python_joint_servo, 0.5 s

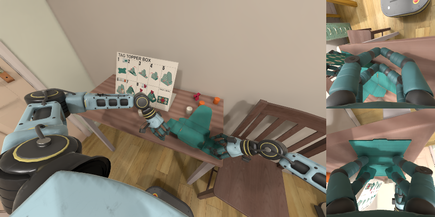R joints 72 56 -99 106 -75 36 42, 446 -84 28, 9 66 -74, -99 13 0, 44, tips 19 -30 131, 19 30 131, -19 31 131, -19 -30 131. L joints 58 72 -78 120 101 -59 -59, 366 160 53, -7 -55 -83, 10 82 -56, 0, tips 19 6 131, 19 -6 132, -19 -9 131, -19 4 131. Torso joints 670. Base. Head 27 48. Camera 120 37 568, 59 31 -74, 46 -89 0
right.servo_j([1.265, 0.971, -1.728, 1.856, -1.306, 0.636, 0.729])
right.gripper.move(0.044)
right.move_thumb(0.019, -0.030, 0.131)
right.move_index(0.019, 0.030, 0.131)
right.move_middle(-0.019, 0.031, 0.131)
right.move_ring(-0.019, -0.030, 0.131)
left.servo_j([1.013, 1.254, -1.365, 2.100, 1.765, -1.023, -1.029])
left.gripper.move(0.000)
left.move_thumb(0.019, 0.006, 0.131)
left.move_index(0.019, -0.006, 0.132)
left.move_middle(-0.019, -0.009, 0.131)
left.move_ring(-0.019, 0.004, 0.131)
torso.move(0.670)
base.move(0.000, 0.000, 0.000)
head.move(0.480, 0.838)

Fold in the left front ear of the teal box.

right.servo_j([1.255, 0.965, -1.731, 1.845, -1.304, 0.630, 0.719])
right.gripper.move(0.043)
right.move_thumb(0.019, -0.031, 0.131)
right.move_index(0.019, 0.028, 0.132)
left.servo_j([0.962, 1.158, -1.365, 1.970, 1.715, -0.918, -1.126])
left.move_thumb(0.019, 0.002, 0.129)
left.move_index(0.019, 0.000, 0.129)
left.move_middle(-0.019, -0.004, 0.129)
left.move_ring(-0.019, 0.000, 0.129)
